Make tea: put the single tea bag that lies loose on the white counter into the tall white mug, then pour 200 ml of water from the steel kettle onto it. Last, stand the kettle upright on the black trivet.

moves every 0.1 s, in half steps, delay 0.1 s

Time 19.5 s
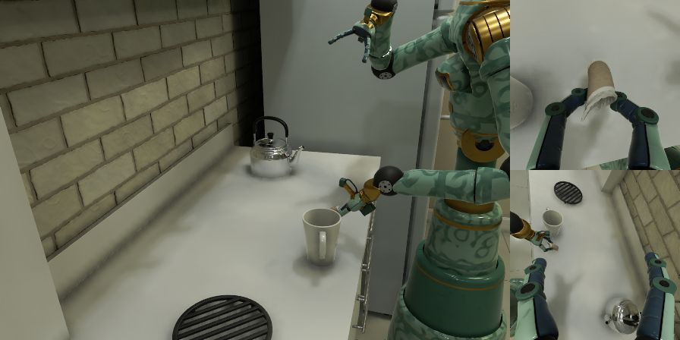C523 R556534513437557448422457546083t500450596i500549597e600555575 L542627469441571538554500584001t500511596i500499595e622583423

L500488500
L500474498t500498499
L500454498500502500500
L501438496
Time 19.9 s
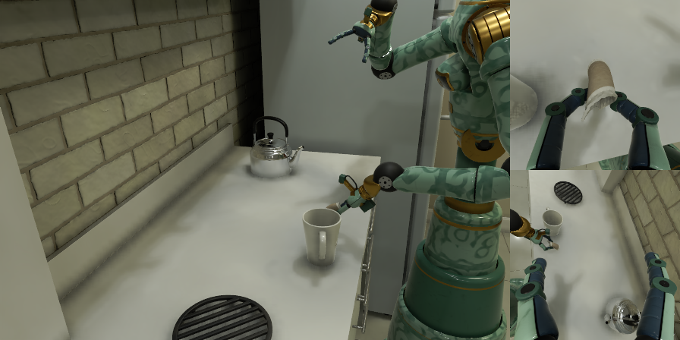C523 R556534513437557448422457546083t500450596i500549597e600555575 L542624469441571538554500584001t500511596i500499595e622582422

L498428493500504500500
L495426488
L488434474500504500500
L479448458500504500500
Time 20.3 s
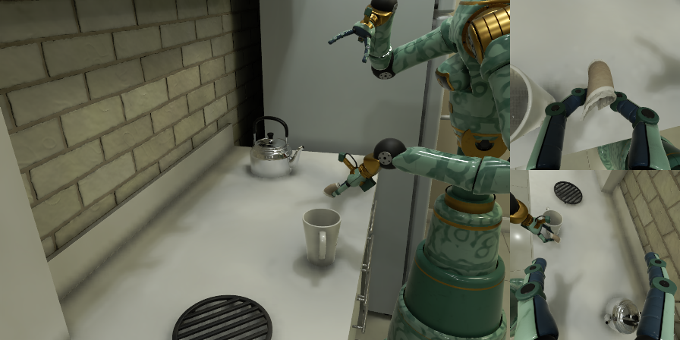C523 R556534513437557448422457546083t500450596i500549597e600555575 L541609467442571540556500583001t500510595i500499595e620579416

L472468444500506502500e477462458
L470484437
L468494435502504500500
L471498440500504500500
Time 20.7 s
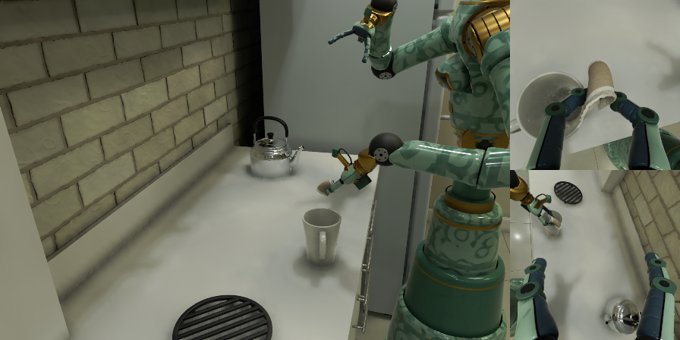C523 R556534513437557448422457546083t500450596i500549597e600555575 L535603454443571542559500580001t500510595i500499595e615571407

L478500454
L488500472500502500500
L497498487
L500498498
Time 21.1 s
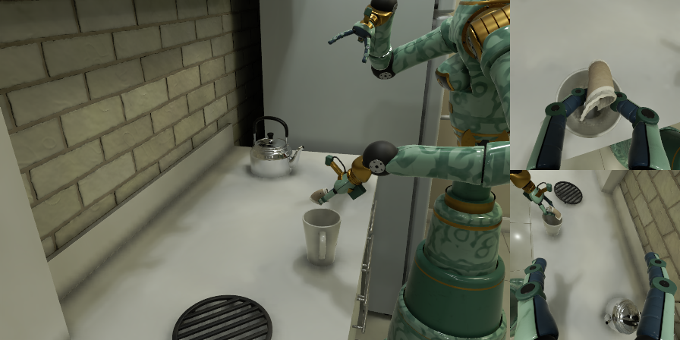C523 R556534513437557448422457546083t500450596i500549597e600555575 L530603445444571543561500579001t500510595i500499595e612564402

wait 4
L504498501
hold
hold
L506514499
L509530496
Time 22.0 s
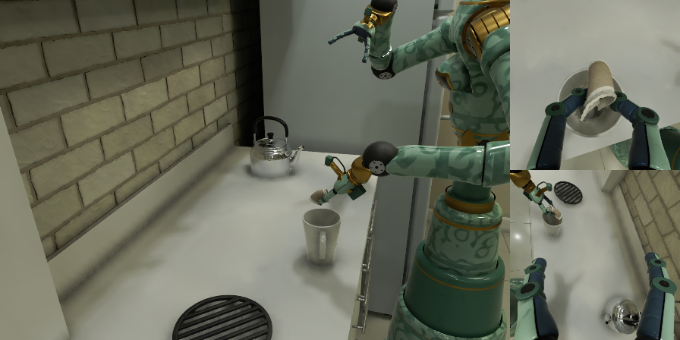C523 R556534513437557448422457546083t500450596i500549597e600555575 L530603445444571543561500579001t500510595i500499595e612564402

L510540494
L507546496
L504538499
L504526501
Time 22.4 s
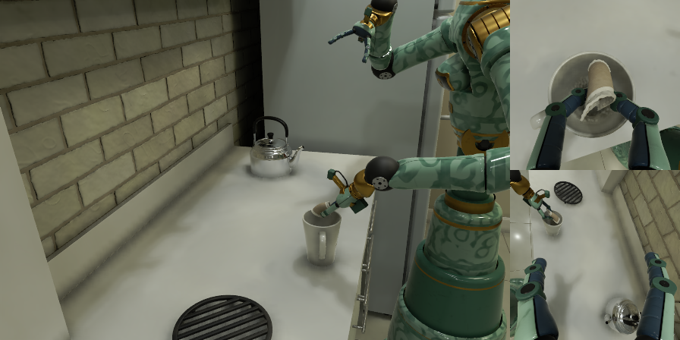C523 R556534513437557448422457546083t500450596i500549597e600555575 L531612444444571543561500579001t500510595i500499595e612566403

L504512501t500499500i500499500
Lt500503500i500492501
Lt500505501i500487502
Li500488501
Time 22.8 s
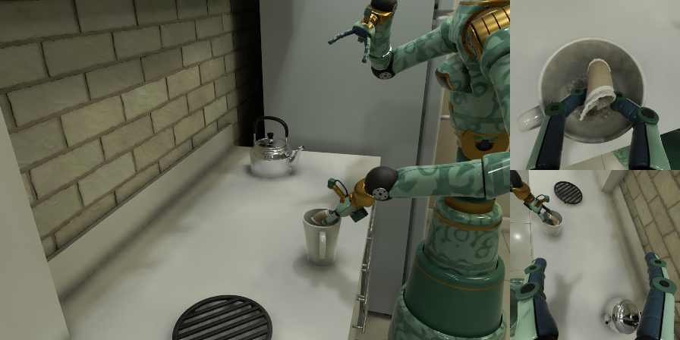C523 R556534513437557448422457546083t500450596i500549597e600555575 L531616444444571543561500579003t500511595i500497595e612567404

Li500492501
hold
Lt500502500
hold
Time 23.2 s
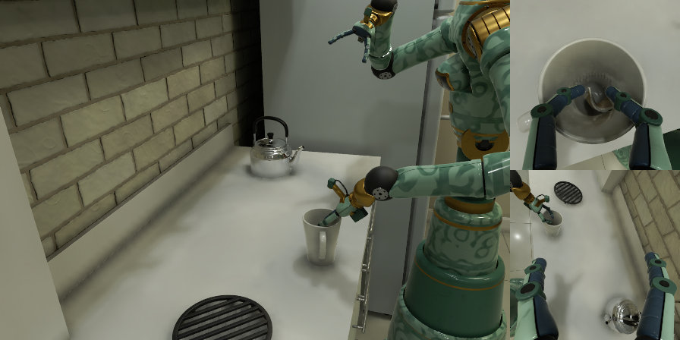C523 R556534513437557448422457546083t500450596i500549597e600555575 L531616444444571543561500579018t500515596i500486597e612567404

hold
Lt500501501
Rt500501500i500499500 Lt500503501i500497500
R498502510500506500500 L506488499t500503501
R489508522499516498500t500503500i500497500 L509476496t500506500i500495500
R476516541499530496500t500507502i500489503 L514454491t500507500i500493500
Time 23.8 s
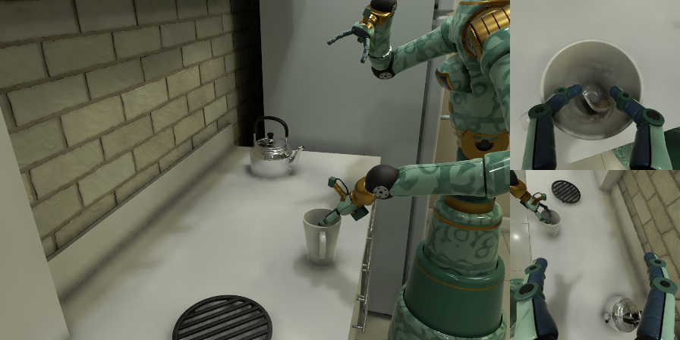C523 R555534514436558450424457549083t500451597i500548597e600555575 L532614444444571543561500579024t500518597i500483597e613567404

R463522559499544496500t500502500i500497500 L517432490501498502500t500503499i500496500e521474480
R457526568499552496500t500504501i500494501 L512410495502494507500t500504500i500494500e523478483
R456530572498554493500t500514502i500480501 L503394503506492510500e517484488
R454530573498556493500t500503499i500499499 L495384511507490512500
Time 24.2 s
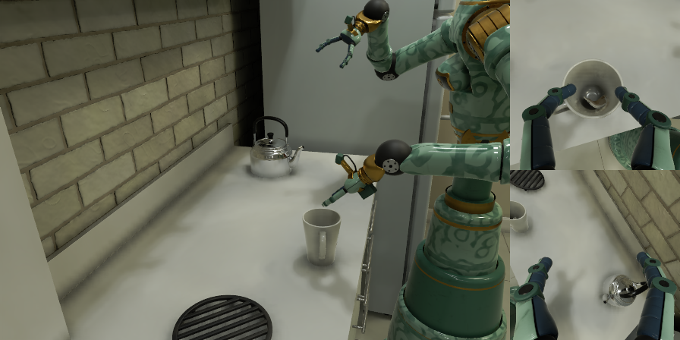C523 R546540527425560472442460571074t500456597i500541598e603556577 L534598442441568543559501581035t500524597i500478597e617562400

R452528573498556493500i500501498 L488378516509486513500t500501500
R452528573498556493500t500497498i500505498 L485376519509486514500
R452530573499554494500t500501499i500500498 L485378519509486514500
R452528571499554496500t500504499i500497499 L486382517509486514500
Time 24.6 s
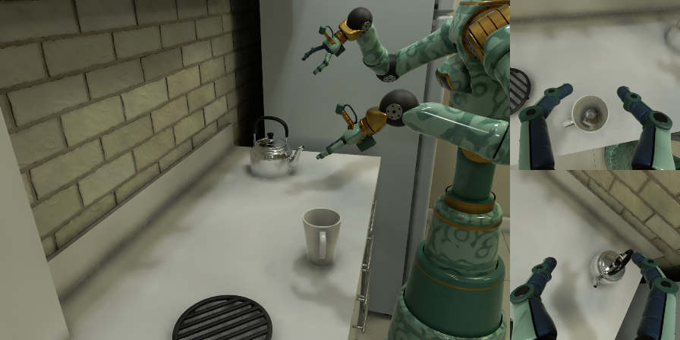C523 R534547543423564504475464590066t500460597i500537597e603557577 L531572445430559541551501586039t500525597i500475597e616560399

R452528571497556495500t500506500i500496500 L488388516507486514500
R452528573498556493500t500505500i500495500 L493412513505490512500
R452528573499554494500i500495500 L496442509504494507500
R453528569499552494500i500495500e467476476 L499472506
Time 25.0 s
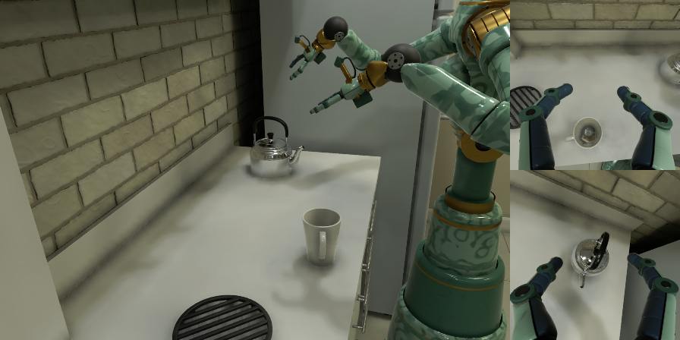C523 R523553559435568533512466593056t500466596i500533597e599557573 L528551448422551537543500590039t500525597i500475597e607557398

R456528565497550495500t500501500i500495500e463470473 L503490503
R465522551499538498500t500502500
R480514532500524498500t500503500i500498500
R492506517500512498500t500504500
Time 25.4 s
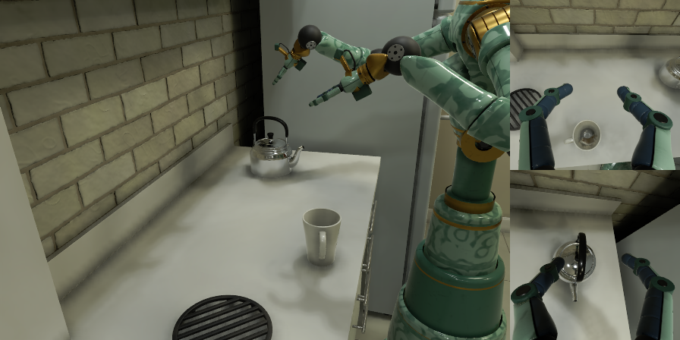C523 R514559572451570551540466585049t500468596i500528597e593552567 L527549448422550537542500591039t500525597i500475597e605556398

Rt500504500
Rt500504500i500491499
Rt500512498i500479495
Rt500501500i500501500
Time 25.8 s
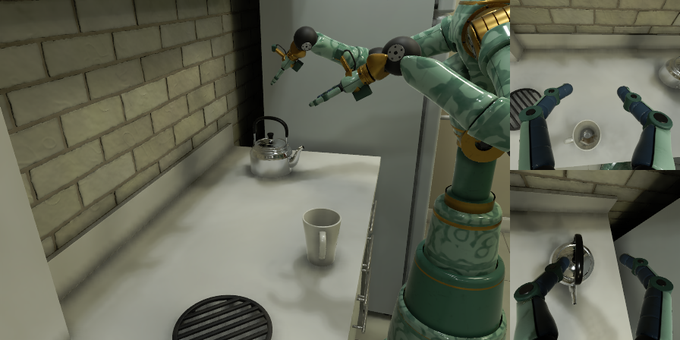C523 R513560573453571553542466584041t500473596i500524597e591550566 L528549448422550537542500591039t500525597i500475597e605556398

Rt500498500
hold
R505496503
hold
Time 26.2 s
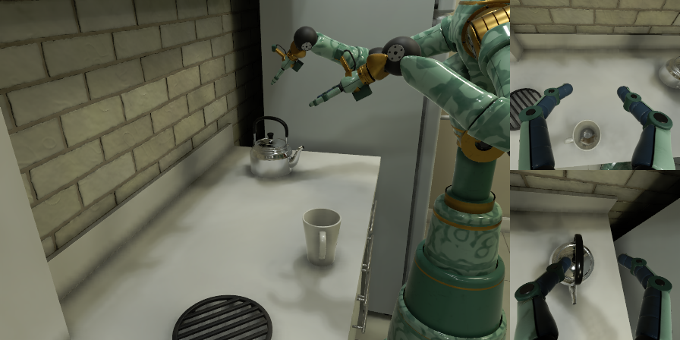C523 R513560573453571553542466584042t500473596i500526597e591550566 L527549448422550537542500591039t500525597i500475597e605556398

hold
hold
R504502501 L502502500
R504512501e498528483 L502512500e495522505
R504528501e494556472 L503528503e494544509
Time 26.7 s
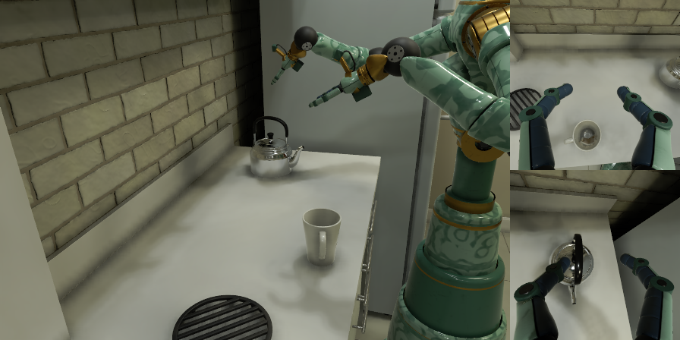C523 R513560573453571553542466584044t500473596i500527597e591551566 L527550448422550537542500591039t500525597i500475597e605556398

R502544500e495568468 L503540503e494556509
R502552500e497568468 L502550500e500560510
R504550501e496562472 L504548501e500554508
R504540501e495554478 L504540501e497548505
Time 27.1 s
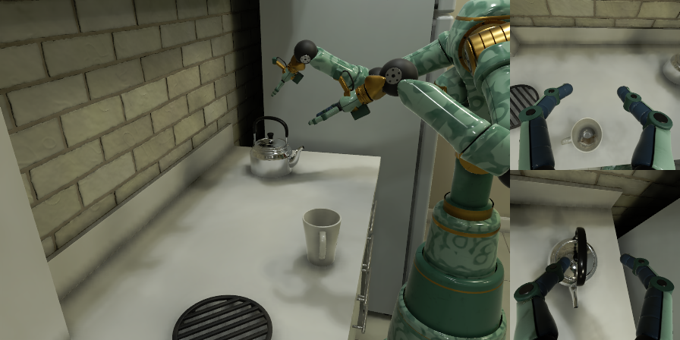C523 R513570573453571552542466584044t500473596i500527597e591564560 L527560448422550537542500591039t500525597i500475597e605567400

R504538501e494550480 L504538501e495546505
R504538501e494550480 L502538500e497546503
R504538501e494550480 L502538500e497544503
R504538501e493550476 L504536501e495546503
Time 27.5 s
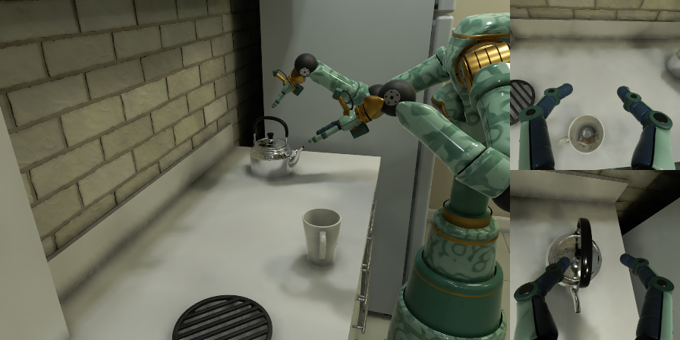C523 R513579573453571553542466584044t500473596i500527597e590576556 L527569448422550537542500591039t500525597i500475597e605578401

R502530500e490546473 L504530501e491542502
R504514501e490532473 L504516501e489528502
Re493512480
hold
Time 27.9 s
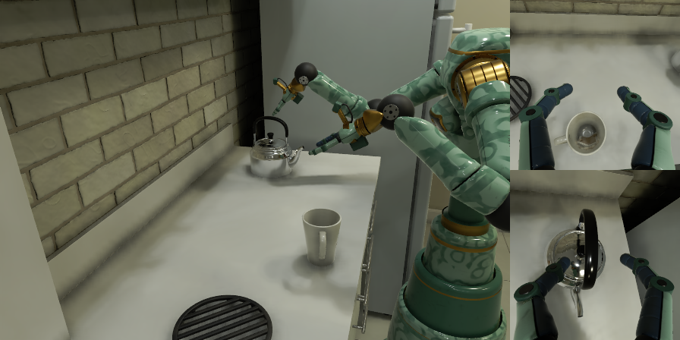C523 R513584573453571553542466584044t500473596i500527597e588586550 L527574448422550537542500591039t500525597i500475597e604587402

L504498501
hold
Rt500501500i500499500
R499506504
R494516509
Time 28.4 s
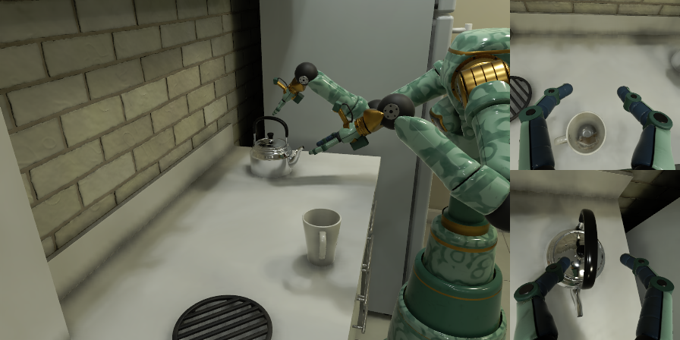C523 R513584573453571553542466584044t500473596i500527597e588586549 L527574448422550537542500591039t500525597i500475597e604587402

R488528516500502502500t500504500i500494500
R482538522t500510499i500486498
R479540526t500504499i500494499
R479538526t500498500i500503500
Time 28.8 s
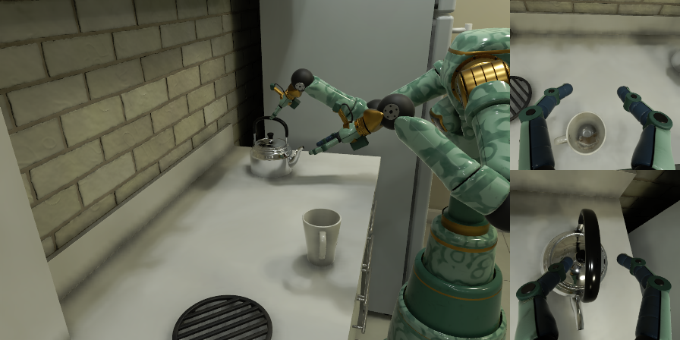C523 R510590576453570553543466584035t500477596i500522597e588586550 L527574448422550537542500591039t500525597i500475597e604587402

R484528523
R490518516
R496510509
hold
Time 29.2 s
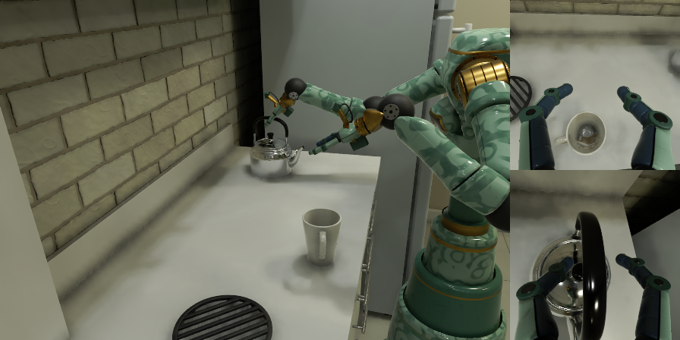C523 R506597580453571553543466584038t500475596i500524597e587584551 L527574448422550537542500591039t500525597i500475597e604587402

hold
Rt500501500i500499500
Rt500505500i500495500
hold
Rt500505500i500495500
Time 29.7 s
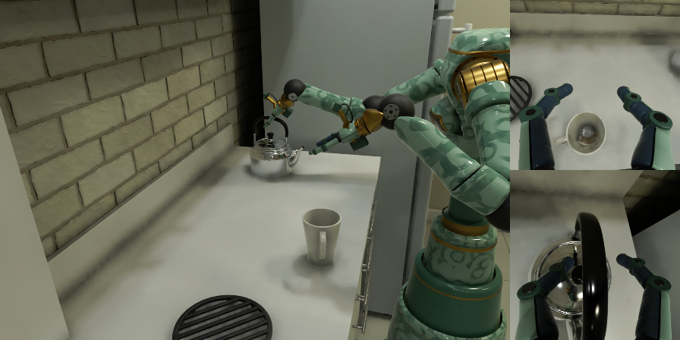C523 R506597581453570553543466584035t500477596i500523597e587583551 L527574448422550537542500591039t500525597i500475597e604587402

Rt500505500i500495500
Rt500505500i500495500
Rt500505500i500495500
Rt500505500i500495500
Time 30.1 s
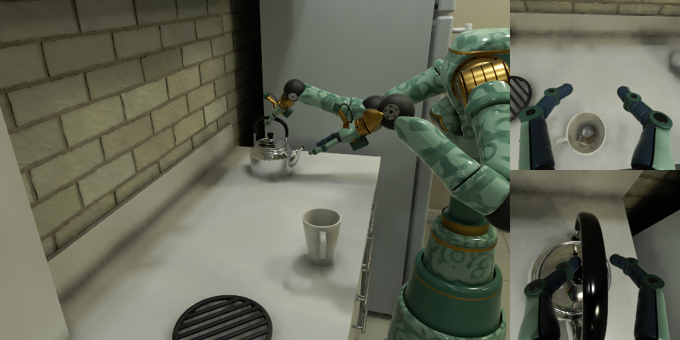C523 R506598581453570553543466584023t500483596i500517597e587583551 L527574448422550537542500591039t500525597i500475597e604587402

Rt500505500i500495500
Rt500505500i500495500
Rt500505500i500495500
Rt500505500i500495500
